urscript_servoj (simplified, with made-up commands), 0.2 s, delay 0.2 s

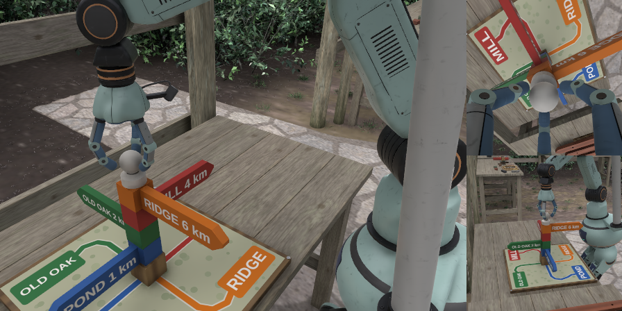R joints -37 19 87 -5 68 -84, 402 305 1072, -1 1 -100, -54 84 2, 50, tips 0 -33 146, 29 16 147, -28 17 147. Torso joints 255. Base. Camera -99 651 1434, 51 -68 -52, -80 -60 1
servoj([-0.6519, 0.3235, 1.5106, -0.0820, 1.1887, -1.4645])
rq_move(165)
set_thumb([0.000, -0.033, 0.146])
set_index([0.029, 0.016, 0.147])
set_middle([-0.028, 0.017, 0.147])
set_torso([0.255])
set_base([0.000, 0.000, 0.0000])

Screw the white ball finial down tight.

servoj([-0.6521, 0.3221, 1.5126, -0.0824, 1.1868, -1.4616])
rq_move(184)
set_thumb([0.000, -0.029, 0.147])
set_index([0.024, 0.014, 0.147])
set_middle([-0.023, 0.014, 0.147])
